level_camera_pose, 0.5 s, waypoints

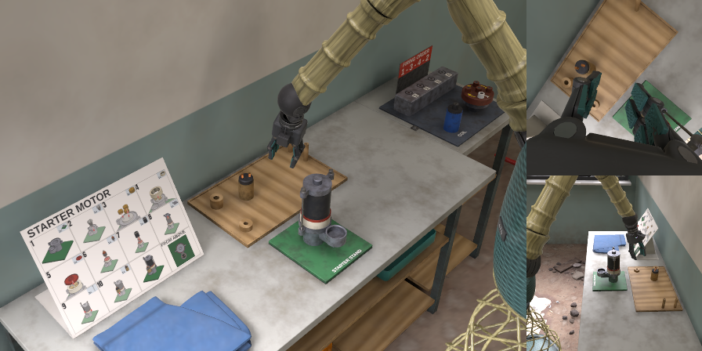R 57 1134 1528, -8 95 29, 91 19 -37, 53. Camera 1358, 0 62 78, 100 0 0
R514784632492595529591519463053

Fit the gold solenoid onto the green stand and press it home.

R506788638481593531598515513058
